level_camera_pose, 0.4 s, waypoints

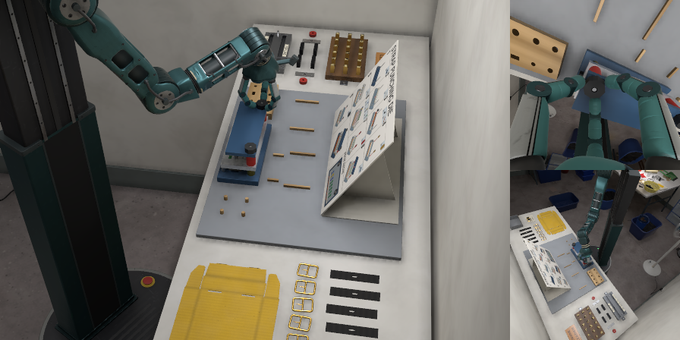R -2 1231 1606, 0 100 0, -26 0 -97, 31, tips 0 -25 152, 21 12 152, -20 11 152. Base. Camera 1358, -1 68 73, 100 2 0
R499808652500600500474500403031t500500500i500500500m500500500 B500500500

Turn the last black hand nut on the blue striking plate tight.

R500808651500600500479500402020t500506498i493496498m507496498
